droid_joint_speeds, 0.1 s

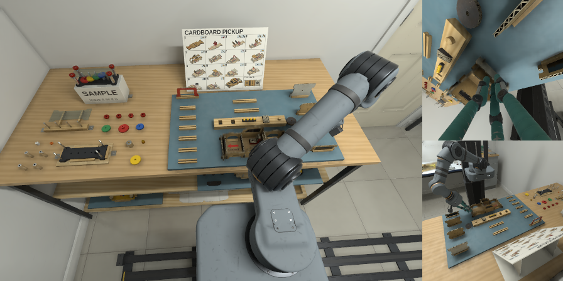R joints 1 55 54 86 -5 79 91, 455 -209 60, -1 50 -86, 0 -86 -50, 14. Torso joints 774. Base. Camera 10 165 774, 54 -3 -84, -6 -100 0

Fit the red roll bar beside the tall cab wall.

[0.00, -0.02, -0.21, 0.06, -0.04, 0.14, -0.12, 0.78, 0.000, 0.000, 0.000, 0.00]
